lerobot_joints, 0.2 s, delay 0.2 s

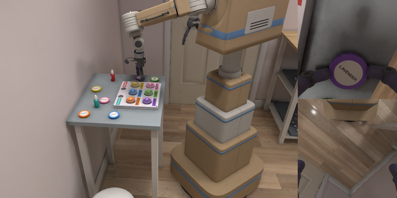R joints 89 -7 -96 75 -84 1 83, 360 -22 937, -2 0 -100, 0 100 0, 126, tips 0 -74 146, 0 74 147. L joints 64 51 -94 87 -63 -15 -75, 352 382 784, 1 0 -100, 96 -30 1, 48, tips 0 34 135, 0 -31 131. Torso joints 562. Base. Camera -885 1088 1559, 71 -44 -54, -54 -84 -2
{"right_j1.pos": 89.1, "right_j2.pos": -7.1, "right_j3.pos": -96.1, "right_j4.pos": 75.5, "right_j5.pos": -83.9, "right_j6.pos": 1.1, "right_j7.pos": 82.7, "right_grip.pos": 100, "right_thumb_x.pos": 0.0, "right_thumb_y.pos": -74.4, "right_thumb_z.pos": 146.1, "right_index_x.pos": 0.0, "right_index_y.pos": 73.7, "right_index_z.pos": 146.7, "left_j1.pos": 63.7, "left_j2.pos": 51.2, "left_j3.pos": -94.1, "left_j4.pos": 86.8, "left_j5.pos": -62.9, "left_j6.pos": -15.4, "left_j7.pos": -74.6, "left_grip.pos": 38, "left_thumb_x.pos": 0.0, "left_thumb_y.pos": 34.0, "left_thumb_z.pos": 134.8, "left_index_x.pos": 0.0, "left_index_y.pos": -30.5, "left_index_z.pos": 131.1, "t1.pos": 562.3, "forward.pos": 0.0, "left.pos": 0.0, "turn_left.pos": 0.0}

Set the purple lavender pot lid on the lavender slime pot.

{"right_j1.pos": 89.1, "right_j2.pos": -7.0, "right_j3.pos": -96.0, "right_j4.pos": 75.8, "right_j5.pos": -84.0, "right_j6.pos": 1.0, "right_j7.pos": 82.9, "right_grip.pos": 100, "right_thumb_x.pos": 0.0, "right_thumb_y.pos": -74.4, "right_thumb_z.pos": 146.1, "right_index_x.pos": 0.0, "right_index_y.pos": 73.6, "right_index_z.pos": 146.8, "left_j1.pos": 66.0, "left_j2.pos": 53.4, "left_j3.pos": -93.0, "left_j4.pos": 92.0, "left_j5.pos": -66.7, "left_j6.pos": -15.8, "left_j7.pos": -71.5, "left_grip.pos": 26, "left_thumb_x.pos": 0.0, "left_thumb_y.pos": 20.3, "left_thumb_z.pos": 130.3, "left_index_x.pos": 0.0, "left_index_y.pos": -12.5, "left_index_z.pos": 124.0, "t1.pos": 562.3, "forward.pos": 0.1, "left.pos": 0.0, "turn_left.pos": 0.0}
